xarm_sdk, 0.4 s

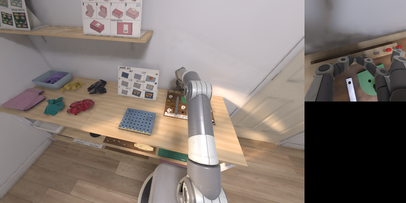R 891 41 79, 43 -21 -88, -31 -95 8, 4, tips 0 -16 176, 30 104 173, 0 12 178, -30 108 170. Base. Camera 19 174 758, 67 15 -72, 21 -98 0
arm.set_servo_cartesian([891.1, 40.8, 79.4, 174.7, -28.0, -15.4])
arm.set_gripper_position(24)
arm.move_thumb(0.0, -16.1, 175.5)
arm.move_index(30.3, 104.1, 172.7)
arm.move_middle(0.0, 11.5, 177.7)
arm.move_ring(-30.3, 107.9, 170.4)
base.move(0.0, 0.0, 0.0)

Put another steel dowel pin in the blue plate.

arm.set_servo_cartesian([838.5, 86.4, 110.9, 174.7, -28.2, -0.6])
arm.set_gripper_position(0)
arm.move_thumb(0.0, -6.7, 171.8)
arm.move_index(30.3, 108.1, 170.3)
arm.move_middle(0.0, -2.5, 171.8)
arm.move_ring(-30.3, 102.3, 172.7)
